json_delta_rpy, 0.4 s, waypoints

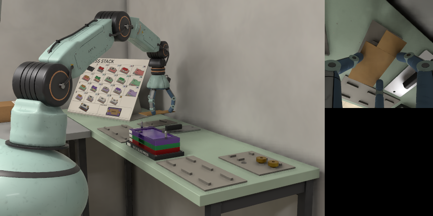R 624 144 65, 0 0 -100, -31 -95 0, 77, tips 0 -44 147, 41 26 147, -40 25 147. Base. Camera -693 -953 374, 76 62 -17, 63 -78 -2

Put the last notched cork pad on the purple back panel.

{"arm": {"position": {"x": -96.6, "y": -75.9, "z": 50.7}, "rotation": {"roll": -0.6, "pitch": -0.4, "yaw": 24.0}, "grip": 0.44, "thumb": {"thumb_x": 0.0, "thumb_y": 11.7, "thumb_z": -2.0}, "index": {"index_x": -4.0, "index_y": -7.1, "index_z": -0.9}, "middle": {"middle_x": 3.1, "middle_y": -6.1, "middle_z": -0.8}}, "base": {"forward": -0.1, "left": 0.0, "turn_left": 0.0}}
